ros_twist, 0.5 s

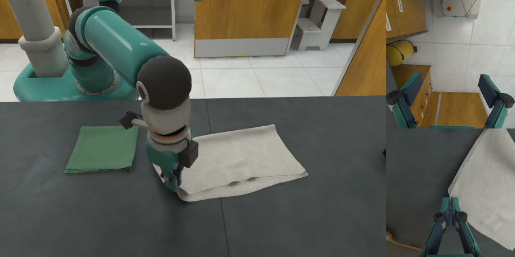R 352 -690 930, 1 3 -100, 55 83 3, 2. L 436 -53 1090, 0 0 -100, 0 100 0, 96. Camera 368 -983 1350, 5 73 -69, 100 -5 2

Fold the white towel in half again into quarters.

right_twist: {linear: {x: 0.082, y: 0.109, z: 0.125}, angular: {x: -0.08, y: -0.02, z: -0.38}}
right_gripper: {position: 0.000}
left_twist: {linear: {x: 0.000, y: 0.000, z: 0.000}, angular: {x: 0.00, y: 0.00, z: 0.00}}
left_gripper: {position: 0.096}
